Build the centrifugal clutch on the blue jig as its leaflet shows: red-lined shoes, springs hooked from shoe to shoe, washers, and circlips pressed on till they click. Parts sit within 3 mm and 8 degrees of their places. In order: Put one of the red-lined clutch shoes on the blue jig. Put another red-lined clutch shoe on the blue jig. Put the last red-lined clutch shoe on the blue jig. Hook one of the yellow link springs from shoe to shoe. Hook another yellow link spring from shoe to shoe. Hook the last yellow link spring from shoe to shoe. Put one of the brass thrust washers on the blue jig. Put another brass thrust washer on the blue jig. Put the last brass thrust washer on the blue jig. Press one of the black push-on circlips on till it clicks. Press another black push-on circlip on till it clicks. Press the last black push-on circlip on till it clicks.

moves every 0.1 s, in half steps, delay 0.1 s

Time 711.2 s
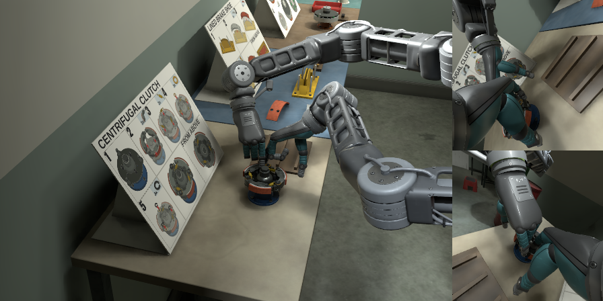C533 R519684525512599499516497401053t515501626i515594627m507544564r489542558e585625587 L534682516488595472592500461056t515502624i515405625m506457574r490460566e570634428

hold
hold
hold
Li494506500
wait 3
Li495507501
hold
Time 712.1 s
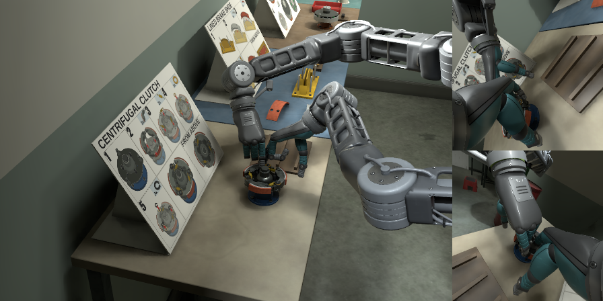C533 R519684525512599499516497401053t515501626i515594627m507544564r489542558e585625587 L534682516488595472592500461056t515502624i515404625m506457574r490460566e570634428

hold
hold
hold
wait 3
Rt500499500i499500500m500500501 Li495506500
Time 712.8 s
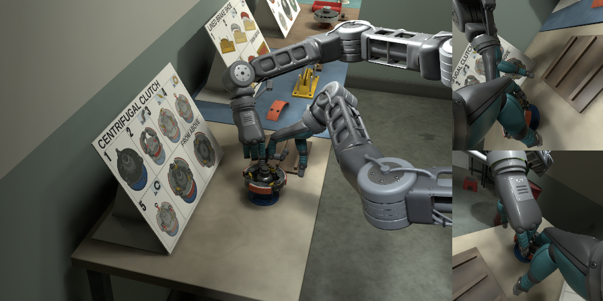C533 R519684525512599499516497401053t515501626i515594627m507544564r489542558e585625587 L534682516488595472592500461056t515502624i515405626m506457574r490460566e570634428

R500506504t500500499i500499500
Rt500501500
hold
Rt500501500i500496501m500500499
